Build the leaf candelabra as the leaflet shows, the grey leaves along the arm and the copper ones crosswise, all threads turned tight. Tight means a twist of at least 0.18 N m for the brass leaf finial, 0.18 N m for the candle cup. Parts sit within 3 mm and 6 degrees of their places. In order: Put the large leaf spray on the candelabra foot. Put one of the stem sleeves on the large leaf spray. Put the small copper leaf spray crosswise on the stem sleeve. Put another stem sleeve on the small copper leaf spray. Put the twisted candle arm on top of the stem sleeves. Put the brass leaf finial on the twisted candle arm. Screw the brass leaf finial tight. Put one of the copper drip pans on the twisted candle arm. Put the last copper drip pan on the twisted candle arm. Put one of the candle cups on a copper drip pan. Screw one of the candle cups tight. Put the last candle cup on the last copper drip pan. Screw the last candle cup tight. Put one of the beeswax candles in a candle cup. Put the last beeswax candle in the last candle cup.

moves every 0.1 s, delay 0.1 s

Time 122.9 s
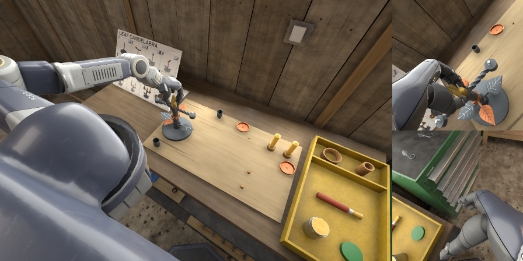C552 R620621213498572569588534467096t515488623i521606624m504606625r487607622l472604602e551634204 L479627387499600500422500438014t516469624i523439625m506441625r490458556l478458551e409554317 E541551

L503499498499540499500
L503499498498545499500
L503498498499550500500e532511534
L503498498499552500500
L502498497499552500500e544498537
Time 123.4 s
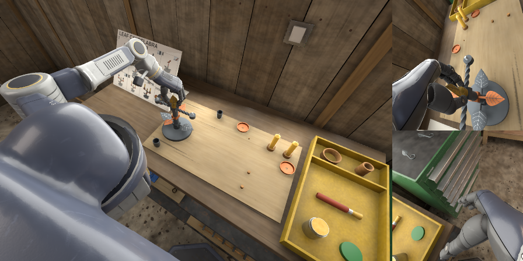C552 R620621213498572569588534467096t515488623i521606624m504606625r487607622l472604602e551634204 L479628387499600501401499512014t517468624i524438625m506441625r490457556l478458551e417567327 E541551

L502498497499552500500
L502498497499548501500e549493531
L502498497498529501500
L501497497499510501500t498488497i499505499m499503499
L501498496499502500500
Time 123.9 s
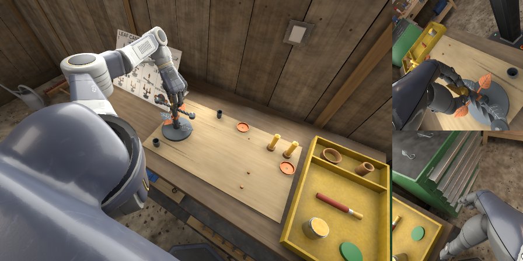C552 R620621212498572569588534467096t515488623i521606624m504606625r487607622l472604602e550634203 L479628387500600501442500582014t517468624i524437625m506441625r490457556l478458551e438565342 E541551

L501498497
hold
hold
Lt498491497i500504499
Lt499497499i500501500m500501500
Lt500501500i500499500m500499500
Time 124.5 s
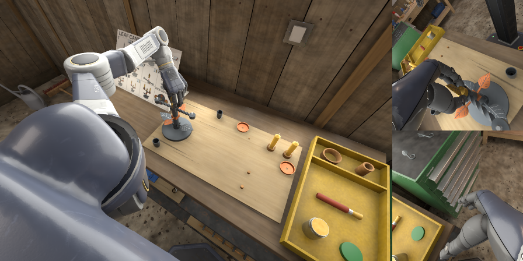C552 R620621212498572569588534467096t515488623i521606624m504606625r487607622l472604602e551634204 L479628387500600500444500583014t516468624i524437626m506441625r490457556l478458551e439565342 E541551

L501498497t500502500i500498500m500497500
Lt500502500i500496500m500496500
Lt500503500i500495500m500495500
Lt500508500i500493500m500491500r500501502l500502504
Lt499508499i500495500r500502506l500501503
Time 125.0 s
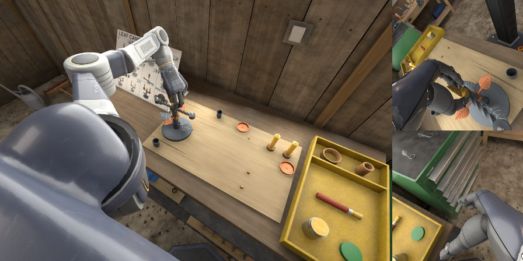C552 R620621212498572569588534467096t515488623i521606624m504606625r487607622l472604602e550634204 L479628387500600500444500583024t516473625i524432626m506436625r490457556l478458551e439565342 E541551

Lt499504500r500501504l501502506
Lm501498500l501501503
Lr500500502l500500502
Lt500499500l500500502e501506500
Lr500500502e501513499
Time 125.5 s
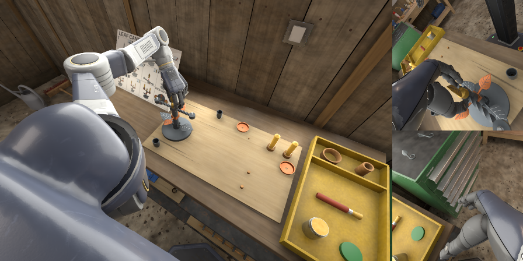C552 R620621212498572569588534467096t515488623i521606624m504606625r487607622l472604602e550634204 L479627387500600500444500583035t515478625i524428626m506429625r490459562l478460556e439565342 E541551

Lr500500502e502516499
Lr500500502l500500502e503518498
Lr500500502e504516499
Ll501500501e505515499
L500499498500494500500r500501501
